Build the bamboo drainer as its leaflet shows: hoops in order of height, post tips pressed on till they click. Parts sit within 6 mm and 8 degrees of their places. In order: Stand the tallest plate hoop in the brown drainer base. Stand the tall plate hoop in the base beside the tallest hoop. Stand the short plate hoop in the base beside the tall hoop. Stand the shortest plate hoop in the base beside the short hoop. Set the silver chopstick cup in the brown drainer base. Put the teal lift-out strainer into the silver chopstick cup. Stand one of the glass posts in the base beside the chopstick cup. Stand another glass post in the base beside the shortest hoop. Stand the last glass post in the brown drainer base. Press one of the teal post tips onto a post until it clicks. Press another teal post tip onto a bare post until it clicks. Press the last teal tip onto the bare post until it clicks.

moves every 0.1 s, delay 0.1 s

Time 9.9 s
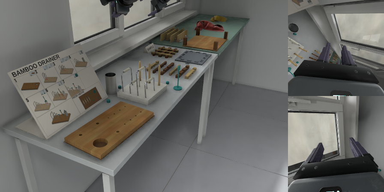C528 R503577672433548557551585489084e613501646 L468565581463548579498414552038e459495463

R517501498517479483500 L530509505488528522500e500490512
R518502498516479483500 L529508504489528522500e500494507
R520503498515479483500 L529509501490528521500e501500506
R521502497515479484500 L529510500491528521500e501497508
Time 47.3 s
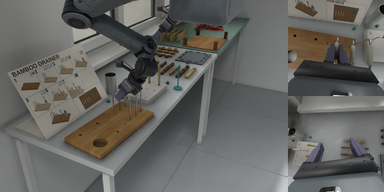C528 R515616647438577518528500596084e613513620 L473643516447577535556500583016e449545479

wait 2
L500501500
L501503500501499500500
L502504500
L501505500e499503498
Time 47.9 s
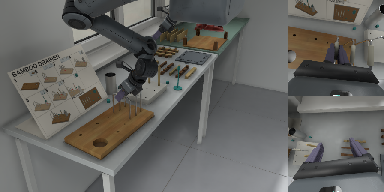C528 R515616647438577518528500596084e613513620 L473644516447577535555500583016e449545479

L500505501e497504494
L500504500e498504494
L500504500e498503495
L500505500e498503495
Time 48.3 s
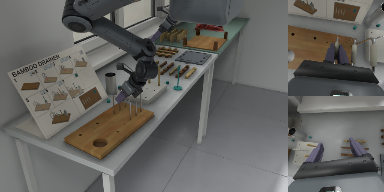C528 R515616647438577518528500596084e613513620 L474646517447577535555500583016e449547478

L500505500e498503495
L501504500e497503496
L501504500e498502498
L500505500
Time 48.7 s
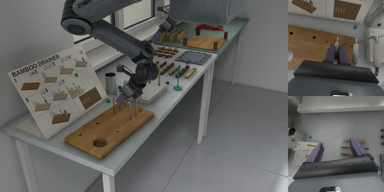C528 R515616647438577518528500596084e613513620 L474648517447577535555500583016e449549475

hold
L500501500
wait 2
L500501501500500500510
L501500501500500500509
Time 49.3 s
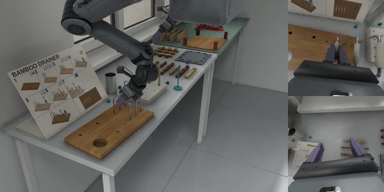C528 R515616647438577518528500596084e613513620 L474649517447577536555500583016e449549476

hold
L500500501
hold
hold
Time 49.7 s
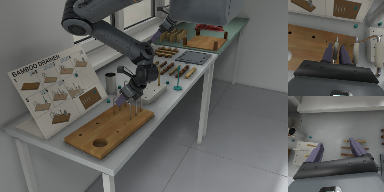C528 R515616647438577518528500596084e613513620 L474649517447577535555500583025e449549476

hold
hold
hold
L508491496e498517480
